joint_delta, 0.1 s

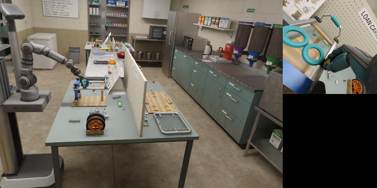R joints 16 1 18 118 -2 24 4, 491 26 196, 0 0 -100, 100 1 0, 9, tips 13 28 104, 18 49 105, 3 50 105. Torso joints 582. Base. Camera 651 -1655 831, 18 90 -38, 98 -17 8

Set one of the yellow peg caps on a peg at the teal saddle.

R500501500500499499501502t500499500i500501500m500502500 B500500500
